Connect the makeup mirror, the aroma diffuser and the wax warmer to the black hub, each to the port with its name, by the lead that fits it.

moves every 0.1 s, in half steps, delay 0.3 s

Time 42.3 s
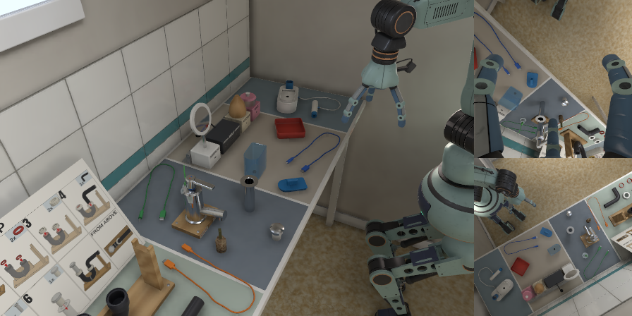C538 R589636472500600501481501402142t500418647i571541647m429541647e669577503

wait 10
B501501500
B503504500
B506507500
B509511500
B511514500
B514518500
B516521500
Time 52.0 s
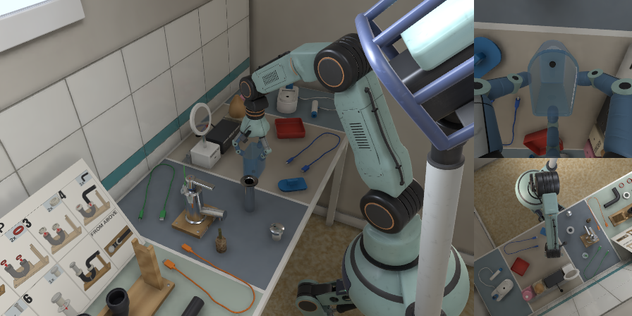C538 R511694504500600500442500581065t500460641i535520641m465520641e557588446

hold
R503500499m509495498
R509500497
R514498493
R521498490
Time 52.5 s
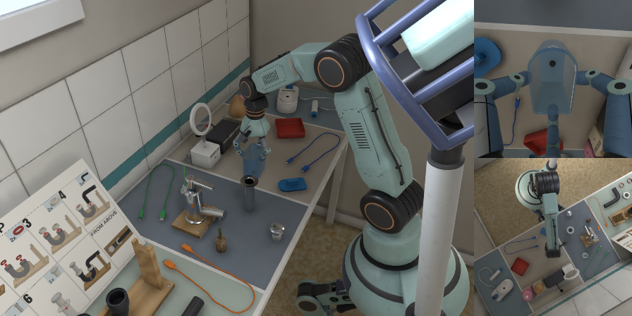C538 R511694504500600500442500581062t500460643i533519642m467519642e557588446

R525498487
R528498487
R528500487
R522498488
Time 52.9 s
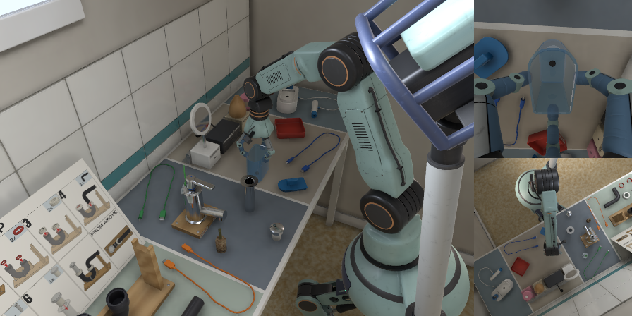C538 R516694502500600500442500581062t500460643i533519642m467519642e560586443

R515498491
R510500495
hold
hold
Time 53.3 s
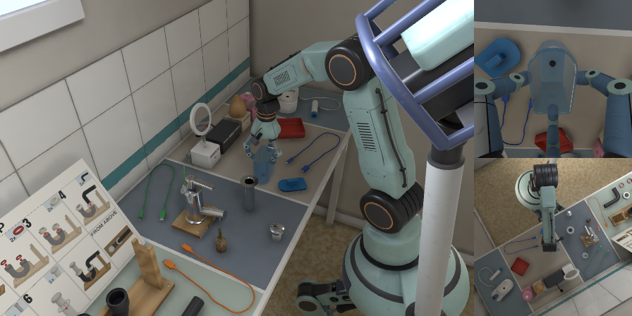C538 R521694500500600500442500581062t500460643i533519642m467519642e563584441

hold
Rt500504499i495497499m504497499
Rt500499500i499500500m501500500
Rt500498503i502501503m498501503
Rt500496505i504502504m497502504
Rt500490504i509505504m491506504
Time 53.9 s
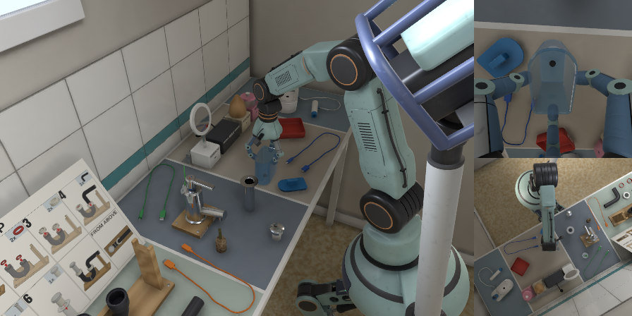C538 R521694500500600500442500581063t500460643i534519642m466519642e563584440

Rt500490502i509505502m491505502
Ri507504501
R501500498
Rt500499499m498501500
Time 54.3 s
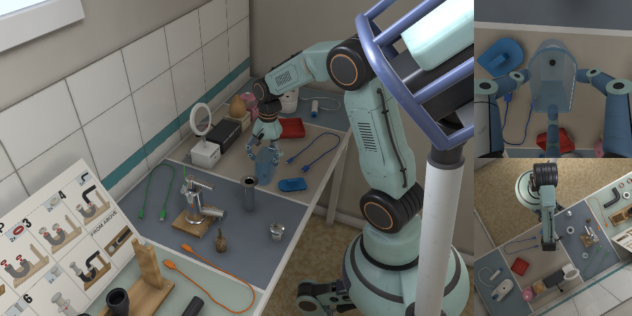C538 R521694500500600500442500581077t500453647i540523646m460523647e563584440

R500500500
hold
hold
R500500500500502500500
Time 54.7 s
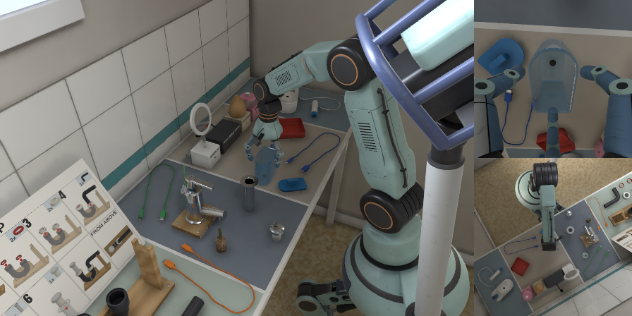C538 R521694499500600500442500581088t500448646i545526647m455526647e563584440

hold
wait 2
R500496500
R500492500498500499500
R502486501
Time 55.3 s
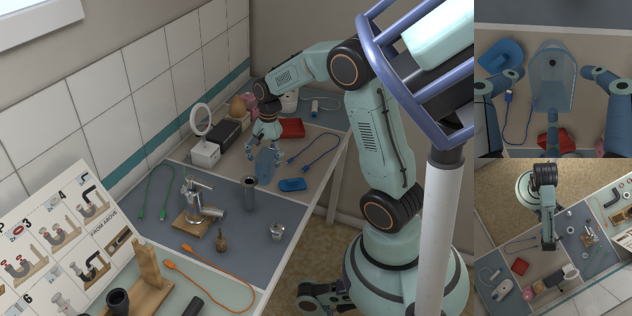C538 R521694499500600500443500582088t500448646i545526647m455526647e563584440

R502478501
R507472507499496502500t500511497i490494495m510494496
R517472514496492502500t500512496m510494496
R528478523492488505500t500512494i489494493m511494493
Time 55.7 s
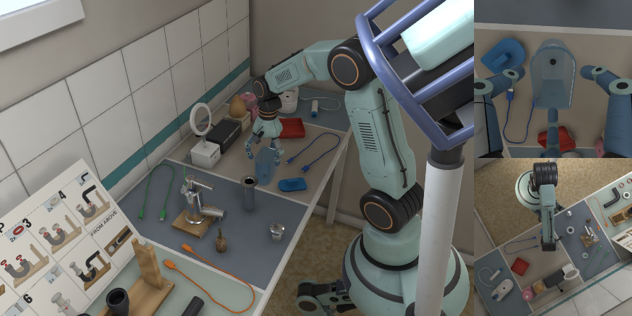C538 R521690500500600499443501582088t500448646i545526647m455526647e564583439

R538486534488482507500t500511492i488493489m512493488
R546494539489478510500t500513490i489494491m511494490
R553500543489476514500i491495493m509495493
R553508543489476517500t500506496i492496498m508495498
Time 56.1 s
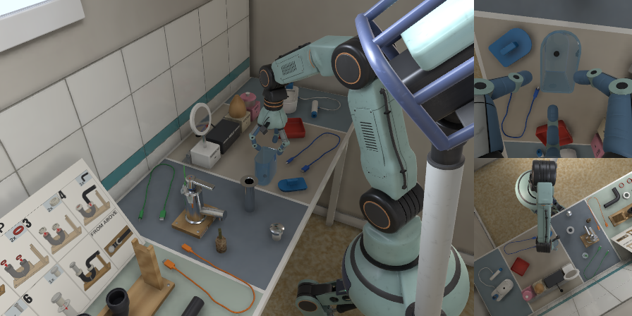C538 R527686504497600494435503576058t500462640i532518639m468518639e565583441

R550516541490474520500m510494499
R543524537490472522500t500502500i495497500m505497500
R537536531489470524500t500505500i495497500m505498500
R529548526489468524500t500507500i496497500m503499500
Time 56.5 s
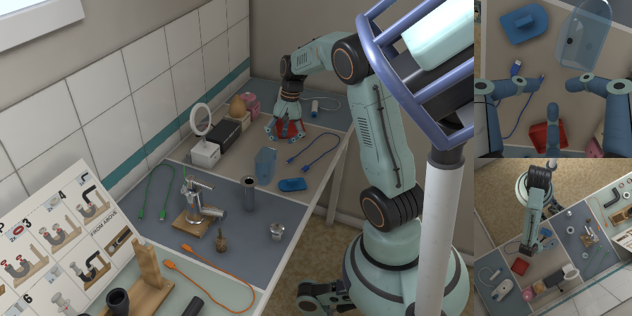C538 R538687513487598483422500563035t500472633i521512633m479512633e567585450

R523560520489466528500m502499500
R518562516491470530500t500504500
R516556512492476528500t500500499i498499499m501499499
R511542509495482523500t500502498i495498497m504497497
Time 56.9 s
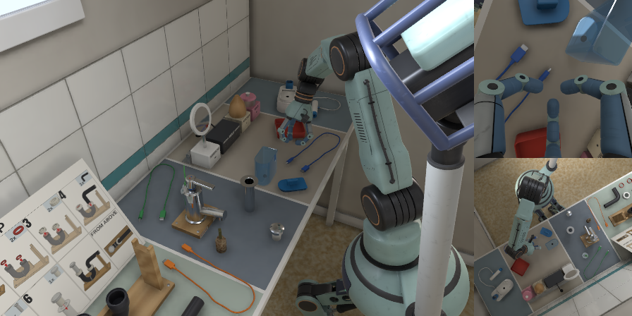C538 R544697518474592470411489543024t500478633i517509633m484509633e568592465

R508528505497486515500t500501499i498499499m502499499
R505516503499492509500t500503499i497498498m503498498
Rt500499501i502501501m498501501
Rt500501501m498501502
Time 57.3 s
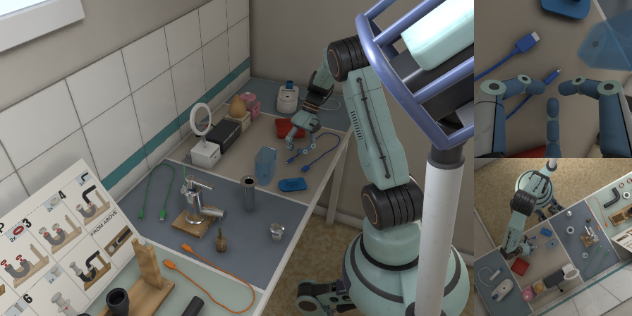C538 R546706520464585461408475531018t500480632i513508631m486508631e570599477

hold
hold
R499502497
R497504493
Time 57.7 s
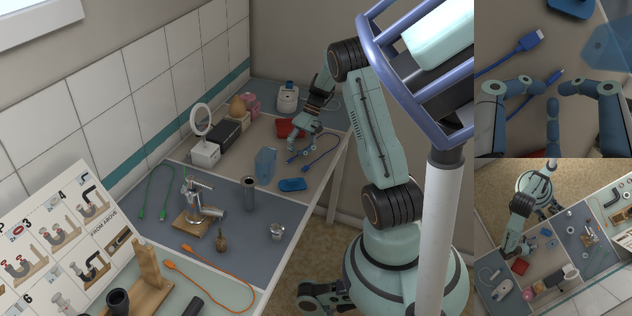C538 R546707520463584460408473530019t500481633i515508632m485508632e570600478

R495506492
R495508492
R497508493500498500500
R497508493
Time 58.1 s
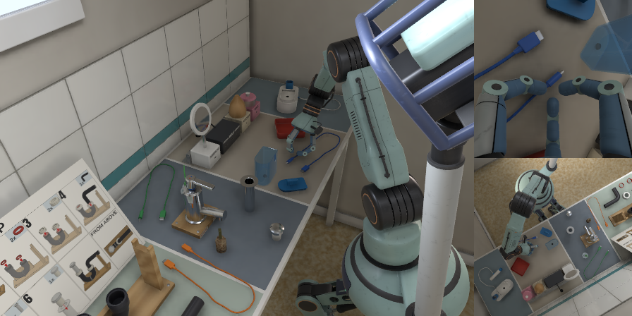C538 R546707519463584460408473530019t500482633i515509632m485509633e570599478

R497508493
R496508495
R499510497
R500512500
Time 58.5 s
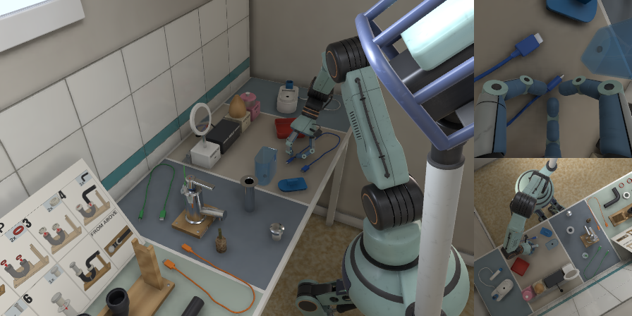C538 R545709517463584460408473529019t500482633i515509632m485509633e569600478

R500510500
R500508500502500501500
R500508500
R500510500
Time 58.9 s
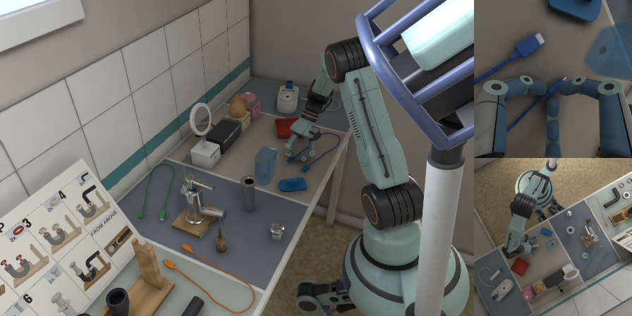C538 R545711517463584460408473529019t500482633i515509632m485509633e569600479

R500510500t500504500i498499501m503498500
R500500500t500505501i496498501m505498500
R497498501m504497500
Rt500504500i495497500m505497500
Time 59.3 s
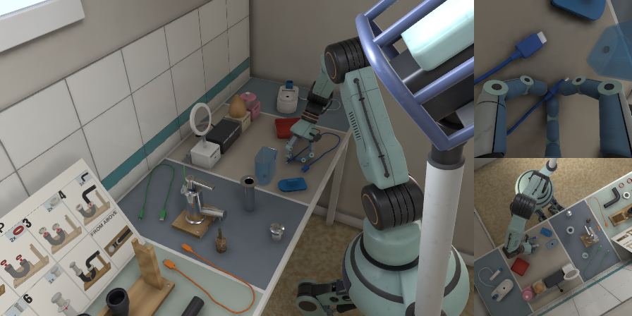C538 R545713517463584461408473529018t500483632i515508632m485509633e569601479

R500500500t500505500i495497500m505497500
Rt500505500i495497500m505497500
Rt500501499i498499499m502499498
Rt500503496i496498496m505496494
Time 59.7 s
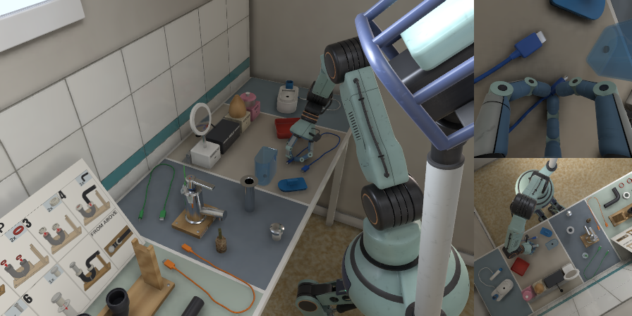C538 R545712517463584461408473529008t500488633i510506633m490506633e569601479

Rt500504495i496498496m506495493
R500502500i496498497m507495494
R500504500t500505496m507495494
Rt500506495m508494493
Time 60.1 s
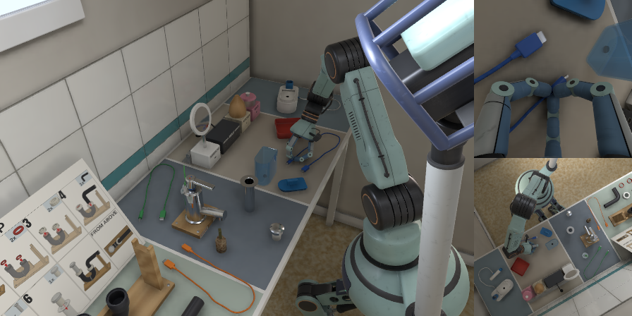C538 R545712517463584461408473529005t500488633i507504631m491506633e569601479

Rm508493493
R500504500t500507495i498499500m509492492
hold
R500500500
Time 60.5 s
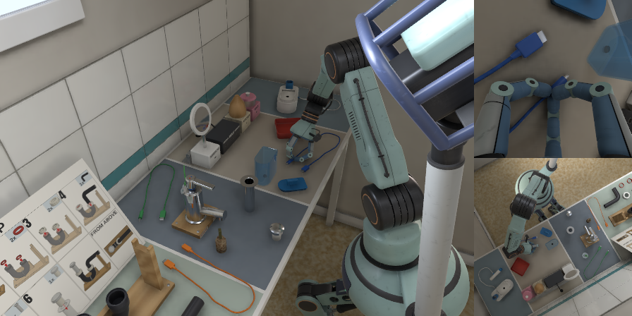C538 R545713517463584461408473529003t500489633i506504629m491506633e569601479

R500496500
R500488500t500506495i500500502m507492492
R500480500t500505496i501501503m506493494
R502476501t500505497i497498499m507496495
R503476502
R503480502
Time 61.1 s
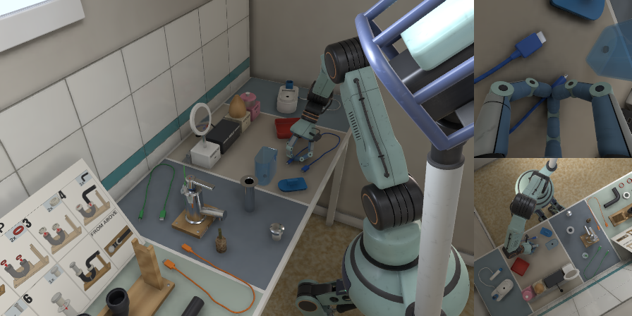C538 R545711517463584461408473529002t500489632i506503630m492505633e569600478

hold
hold
hold
Rt500505497i496498498m507495495
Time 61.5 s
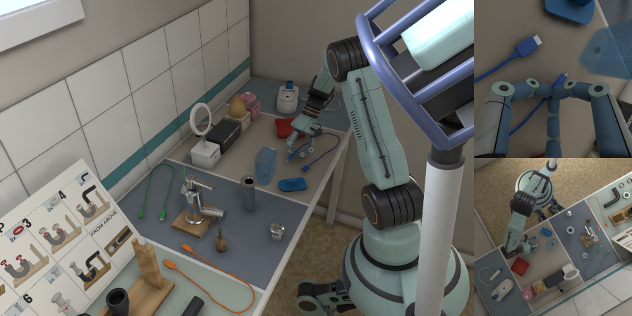C538 R545707517463584461408473529002t500490632i506503630m492505633e570598476

hold
R499494502500502500500t500508495i493496495m510493492
R498484506503508499500t500511492i489494491m515491487
R497474512507516497500
R494466525509528497500t500511492i489494491m515490487
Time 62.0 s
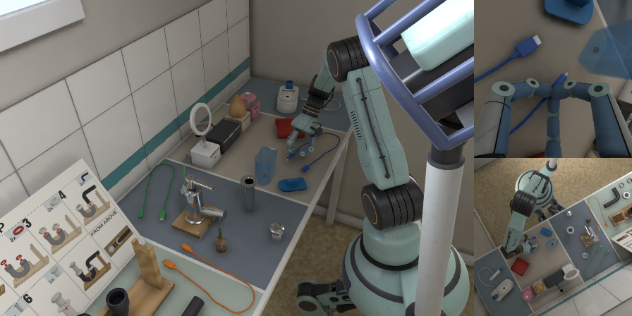C538 R545707517463584461408473529001t500490633i505503630m492505633e570598476

R489462543511538498500
R485466564513546499500
R480474582512552500500
R478486593508554503500i489494492
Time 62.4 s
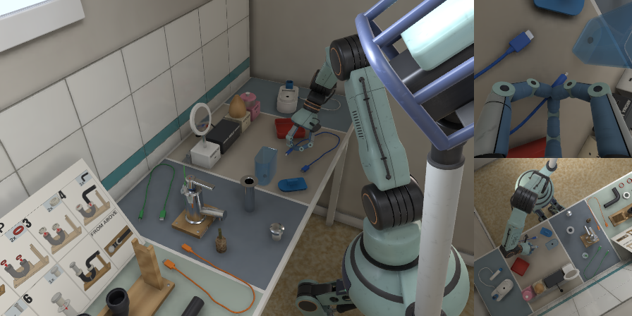C538 R544701522459587472413473542001t500490633i505503630m492506633e571594470

R477496602505554503500t500512491i488493490m516490485
R476500604504552505500t500514490i486492489m518489484
R476500604503552509500
R475502605504552512500i486492488
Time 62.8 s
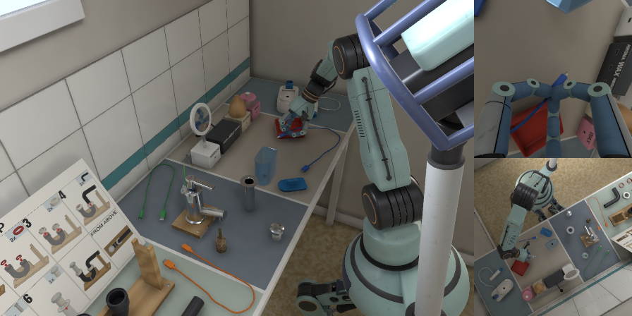C538 R540696541452588495435469569001t500490633i505502630m492505633e571595472

R475504603503552514500t500514489m519488483
R477506595500550514500
R479512581499544513500
R482524565496540514500
